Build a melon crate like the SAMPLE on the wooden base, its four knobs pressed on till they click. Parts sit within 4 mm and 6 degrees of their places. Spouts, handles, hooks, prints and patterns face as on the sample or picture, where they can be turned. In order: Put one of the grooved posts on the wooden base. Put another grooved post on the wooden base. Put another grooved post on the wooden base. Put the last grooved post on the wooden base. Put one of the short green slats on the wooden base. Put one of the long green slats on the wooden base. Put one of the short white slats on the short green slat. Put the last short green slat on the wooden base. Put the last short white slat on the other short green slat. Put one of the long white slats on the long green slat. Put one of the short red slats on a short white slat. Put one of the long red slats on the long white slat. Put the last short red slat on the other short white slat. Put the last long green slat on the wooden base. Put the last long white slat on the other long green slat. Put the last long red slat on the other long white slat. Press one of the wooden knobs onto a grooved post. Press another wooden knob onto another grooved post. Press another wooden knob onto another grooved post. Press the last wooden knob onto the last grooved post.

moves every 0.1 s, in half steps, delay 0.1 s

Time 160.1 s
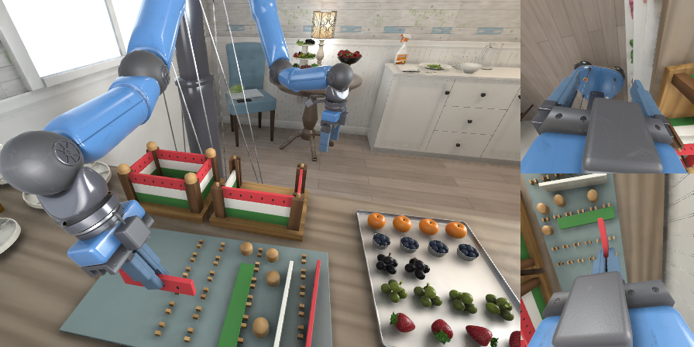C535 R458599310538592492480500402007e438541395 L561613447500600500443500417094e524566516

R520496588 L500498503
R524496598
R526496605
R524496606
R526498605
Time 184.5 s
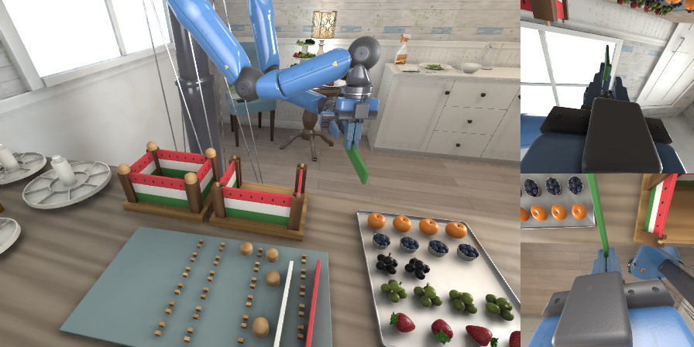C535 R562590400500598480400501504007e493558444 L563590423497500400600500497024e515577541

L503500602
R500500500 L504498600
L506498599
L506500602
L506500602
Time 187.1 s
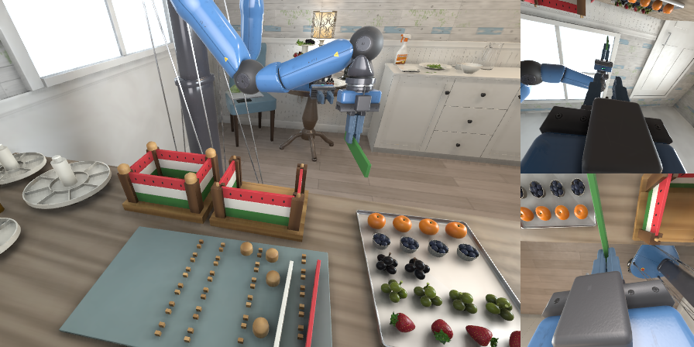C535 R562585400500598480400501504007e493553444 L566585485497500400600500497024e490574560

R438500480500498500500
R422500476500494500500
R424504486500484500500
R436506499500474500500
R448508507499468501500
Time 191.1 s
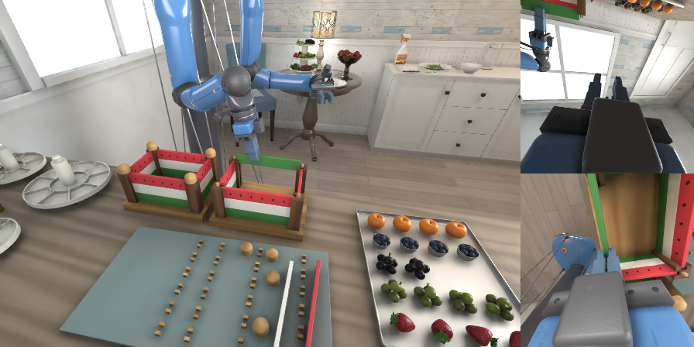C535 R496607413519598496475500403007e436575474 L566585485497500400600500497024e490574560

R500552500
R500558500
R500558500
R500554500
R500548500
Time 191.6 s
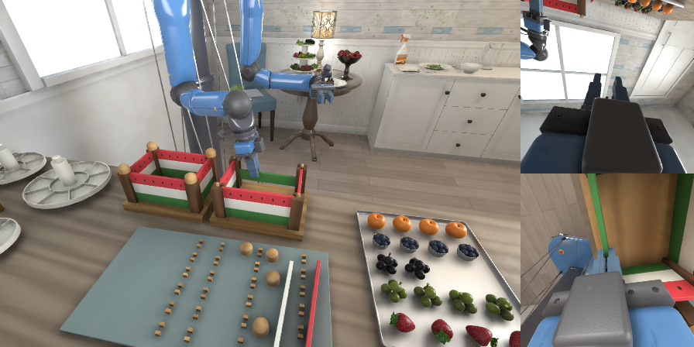C535 R496623413519598496475501403007e434574476 L566585485497500400600500497024e490574560

R500536500
R500522500499500501513
hold
R499502501500500500500
hold
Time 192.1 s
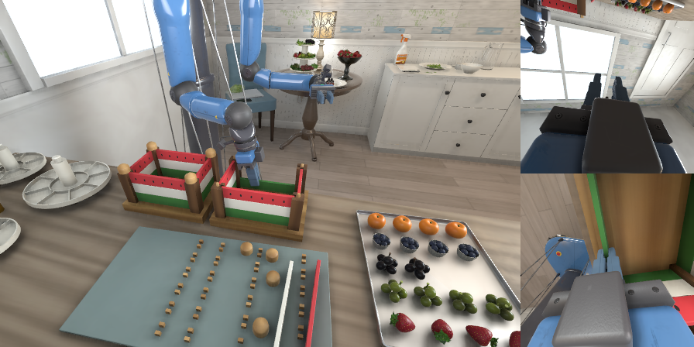C535 R496629413519598495475500403007e433574477 L565585485497500400600500497024e490574560

hold
R500500500
hold
hold
hold
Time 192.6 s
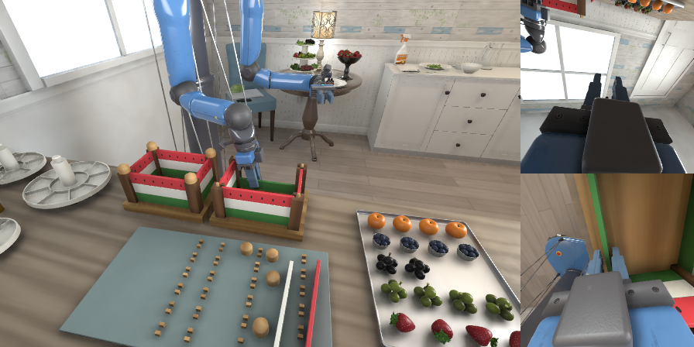C535 R496630413519598495475500403020e433574477 L566585485497500400600500497024e490574560

R500480500
R500460497
R500444492500502500500
R504436482500506500504
R508440460500516497500
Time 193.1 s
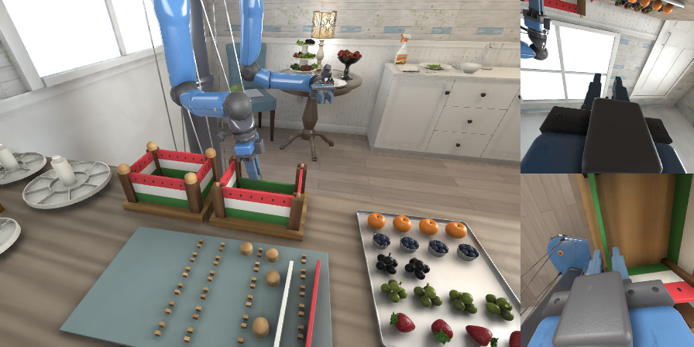C535 R496620412519598495474500403020e434574476 L566585485497500400600500497024e490574560

R511450441500526497500
R513462434499532496500
R511474435497536497500
R510478436497536497500
R511478438497536497500
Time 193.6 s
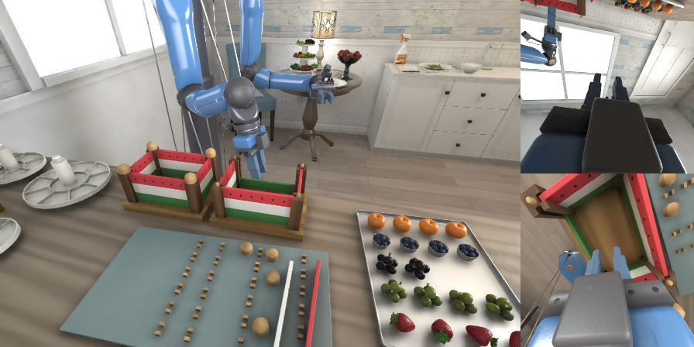C535 R500609396520597488448500414024e442575466 L566585485497500400600500497024e490574560

R511478438496536496500
R510478436496536496500
R511478435497536497500
R511480435497536497500
R510482436494534497500
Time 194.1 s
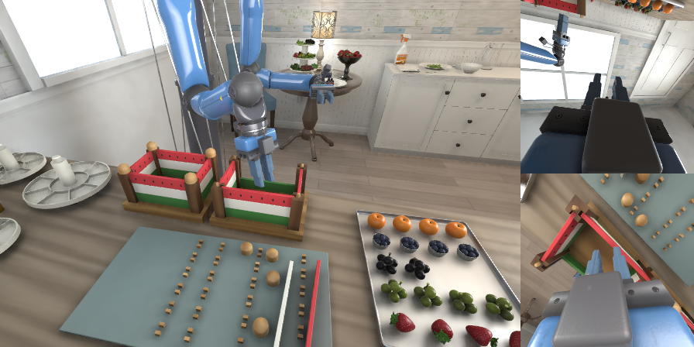C535 R503603378517596479422500437024e450573454 L566585485497500400600500497024e490574560

R510484436494534497500
R510486436496536499500
R508490435496536499500
R510492434496536499500
R510494434496536499500
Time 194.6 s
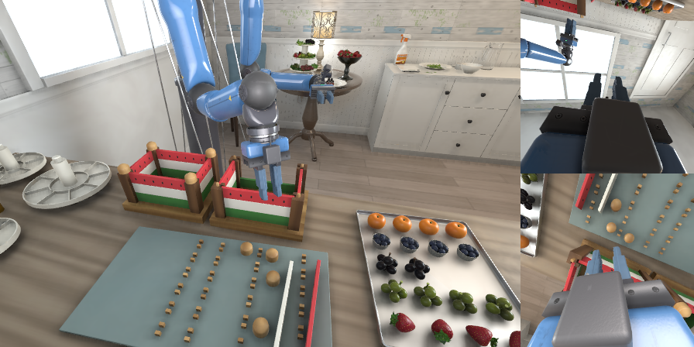C535 R506600360510595471405500468024e458569442 L566585485497500400600500497024e490574560

R508496435494536500500
R508498435494534500500
R508498435494534500500
R508498435494536500500
R510500431494536500500
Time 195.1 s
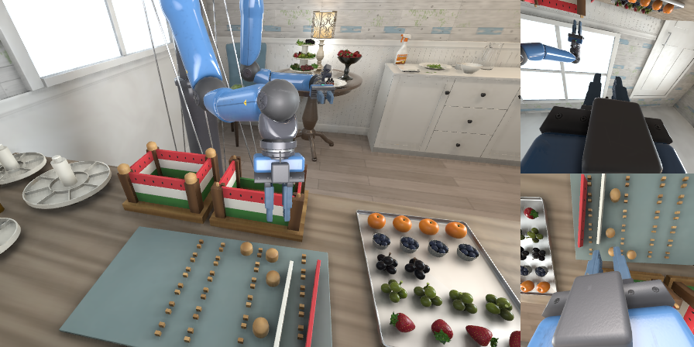C535 R508599341499594465400499502024e466561429 L566585485497500400600500497024e490574560

R510500428494532500500
R510502431496524499500
R510506436497516500500
R507510459499508501500
R504512482
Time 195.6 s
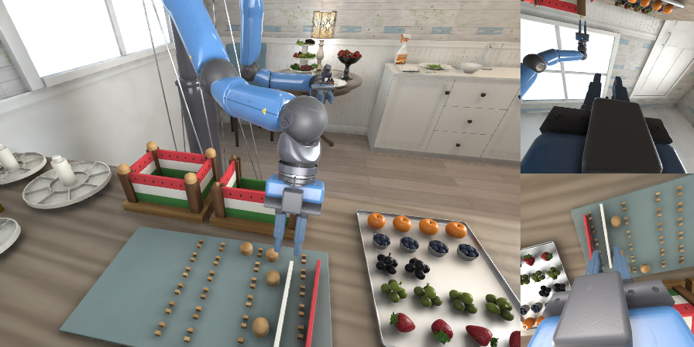C535 R511600322490592463403499526024e475547413 L566585485497500400600500497024e490574560

R501508496499500499500
R500502500
hold
hold
hold
R500508500e501508499 L500508500e503510500
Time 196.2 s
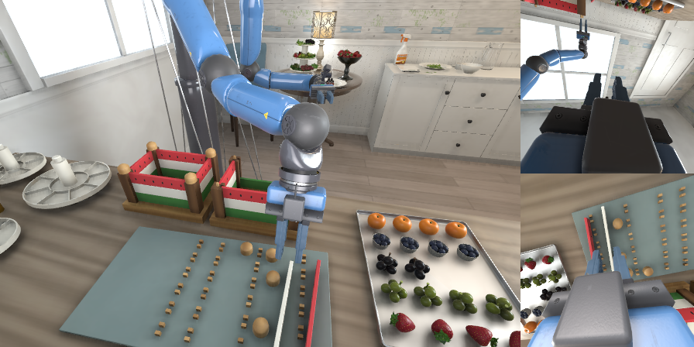C535 R511602321490592463404500526024e476544411 L566585485497500400600500497024e490574560

R500524500e501524499 L500524500e503526500
R500538500e501536499 L500538500e501538499
R500548500e501540499 L500548500e503542500
R500548500e501540499 L500550500e503542500
R500542500e500540500 L500542500e501540499
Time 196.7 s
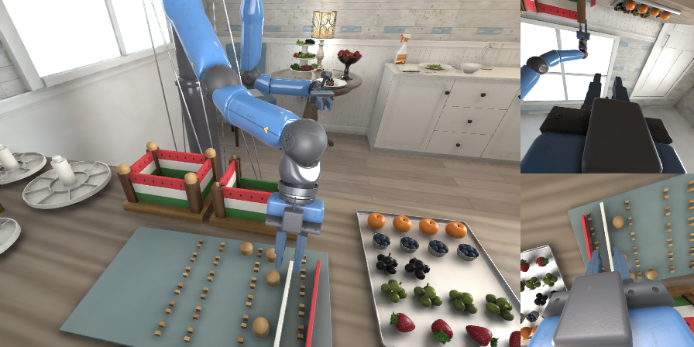C535 R511610321490592463404500526024e476551411 L566593485497500400600500497024e490581560

R500538500e500538500 L499538501e500540500
R500538500e500538500 L499538501e500540500
R500532500e500540500 L500532500e500540500
R500516500e500532500 L500518500e500532500
hold
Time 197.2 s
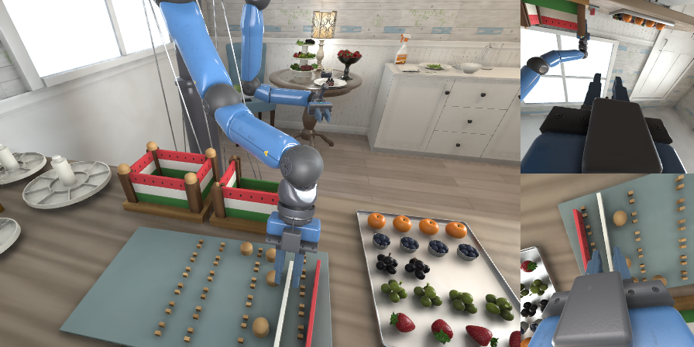C535 R512621321490592463403500526024e476562411 L566605485497500400600500497024e490592560

hold
R499500501
hold
hold
R499510501
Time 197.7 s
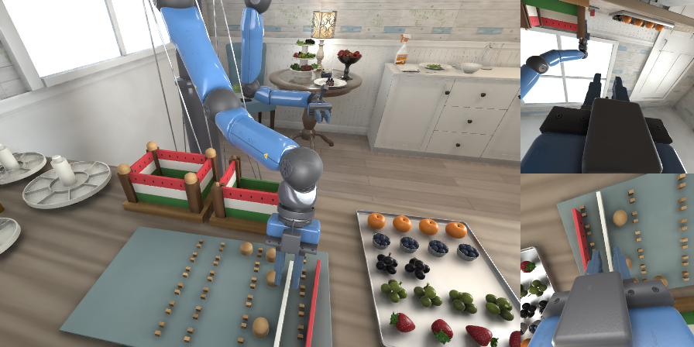C535 R512622321490592463403500526024e476564411 L566605485497500400600500497024e490594560

R500526503
R500540503
R499546501500502500500
R499540501
R500528500
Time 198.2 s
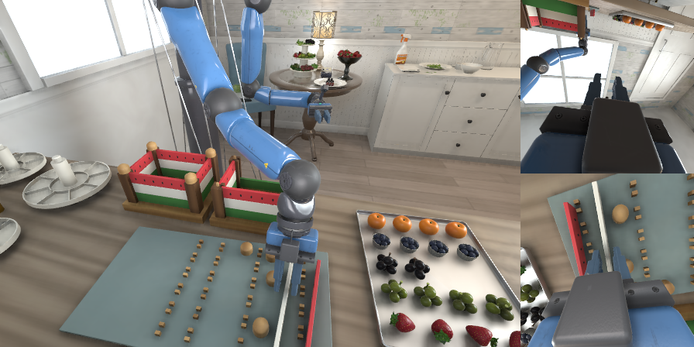C535 R511630321490592463404500527024e476563411 L566605485497500400600500497024e490594560

R500514500
R500504500
hold
R500498500500500500476
hold
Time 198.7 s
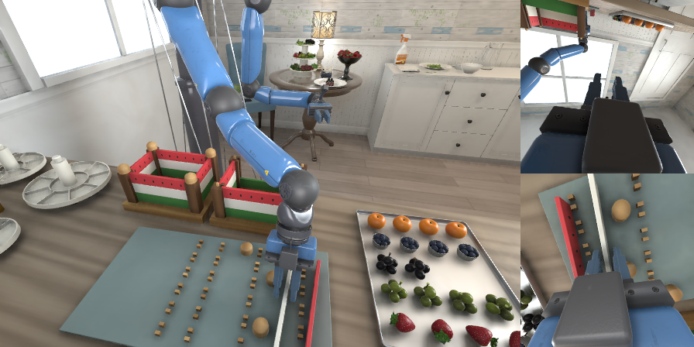C535 R511634321489592463404500527024e477562410 L566605485497500400600500497024e490594560

hold
hold
hold
hold
hold
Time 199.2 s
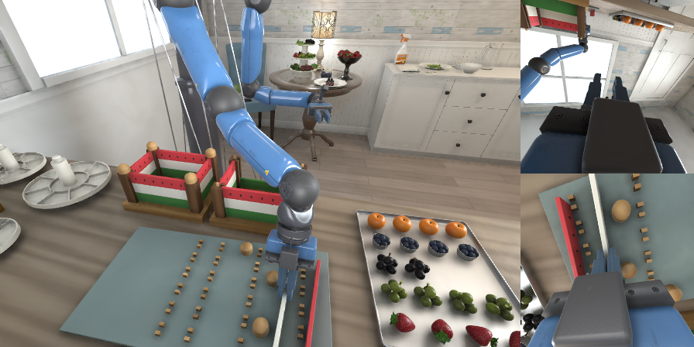C535 R511634321489592463404500527007e477562410 L566605485497500400600500497024e490594560

hold
L500498500
R500488500e500490500 L500488500e501490499
R500472500e500472500 L500472500e501472499
R500458500e499462501 L499458501e500460500
R499450501e497464503 L499450501e500458500
R500450503e497464503 L499452501e500460500
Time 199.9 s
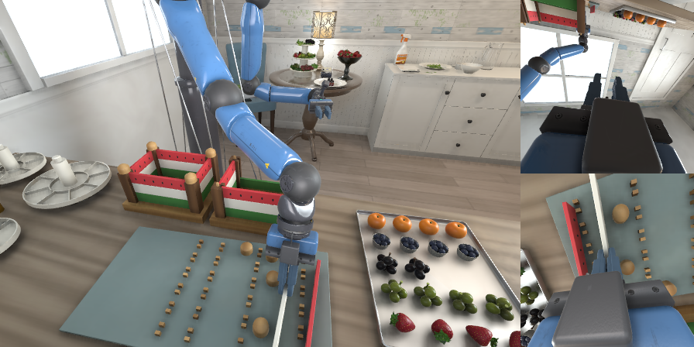C535 R512628321489592463404500527007e477557410 L566599485497500400600500497024e490589560

R500458500e500460500 L500458500e501460499
R500472500e500456497 L500472500e503460500
R500488500e500472497 Le503476500
hold
hold
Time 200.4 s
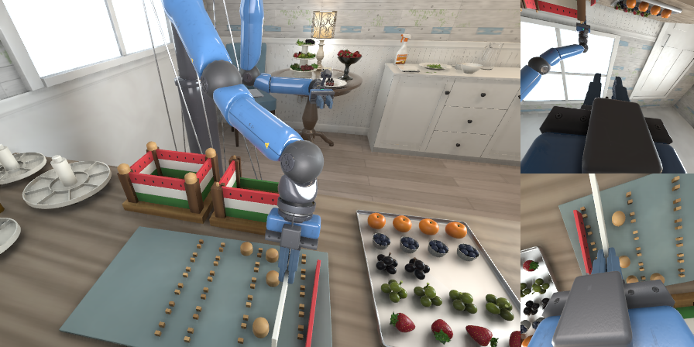C535 R511619321489592463404500527007e477547410 L566590485497500400600500497024e490579560

hold
hold
R499486513
R496470530
R493454547
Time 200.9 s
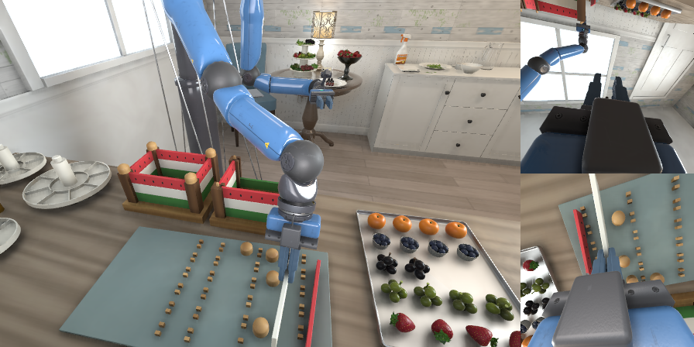C535 R511618322489592463404500527007e476549411 L566590485497500400600500497024e490579560

R489440559
R487434566
R489434571500498500500
R490448569501486501500
R492468565501476501500
